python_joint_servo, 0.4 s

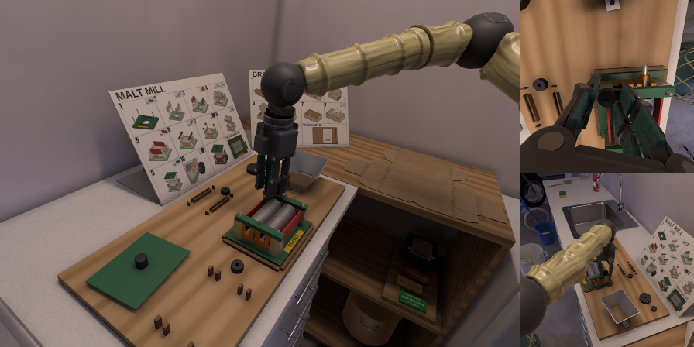R joints 121 41 57 102 -69 -76 -17, 751 -200 1015, 0 0 -100, -93 38 0, 32. Torso joints 611. Base. Camera 519 312 1363, 40 -77 -50, -86 -50 9
arm.servo_j([2.114, 0.722, 1.000, 1.778, -1.206, -1.321, -0.293])
arm.gripper.move(0.032)
torso.move(0.611)
base.move(0.000, 0.000, 0.000)

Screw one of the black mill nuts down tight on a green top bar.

arm.servo_j([2.059, 0.746, 1.081, 1.778, -1.251, -1.370, -1.143])
